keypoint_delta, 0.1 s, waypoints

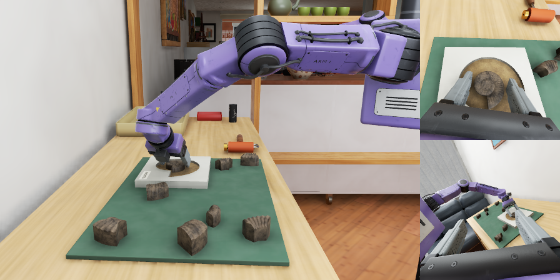R 222 47 1299, -51 7 -86, -84 18 51, 94. L -104 324 981, 18 70 69, 97 1 -26, 67. Camera 371, 0 26 97, 100 0 0

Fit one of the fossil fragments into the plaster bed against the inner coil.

R501500499498500501499500503 L505459482500499500500499500
